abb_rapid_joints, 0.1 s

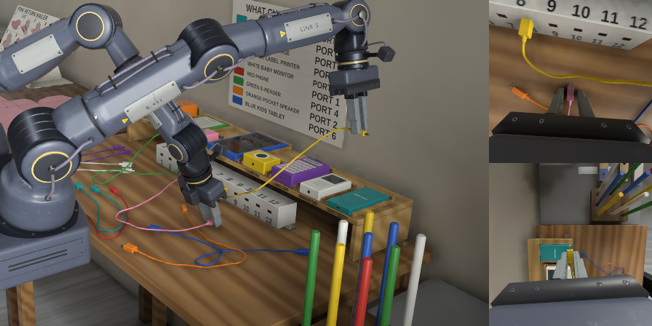R joints 12 53 9 23 -42 96 71, 632 -448 298, 1 -26 -97, -100 -8 1, 11. L joints -47 75 -5 78 -47 36 87, 487 -160 16, 37 3 -93, 8 -100 0, 26. Torso joints 539. Base. Camera -403 -1260 696, 62 70 -35, 76 -65 5
T_ROB_R: MoveAbsJ [11.7,53.4,8.9,23.0,-42.0,95.8,71.1], vmax, fine, tool0;
T_ROB_R: g_MoveTo 11.0;
T_ROB_L: MoveAbsJ [-46.6,74.8,-5.1,78.0,-47.5,35.9,87.0], vmax, fine, tool0;
T_ROB_L: g_MoveTo 26.0;
Set_torso [539.0];
Set_base [0.0,0.0,0.0];

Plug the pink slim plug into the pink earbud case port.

T_ROB_R: MoveAbsJ [11.7,53.4,8.9,22.9,-42.0,95.8,71.1], vmax, fine, tool0;
T_ROB_R: g_MoveTo 0.0;
T_ROB_L: MoveAbsJ [-46.6,74.8,-5.1,78.1,-47.5,35.9,87.0], vmax, fine, tool0;
T_ROB_L: g_MoveTo 0.0;
Set_base [-0.1,0.0,0.0];
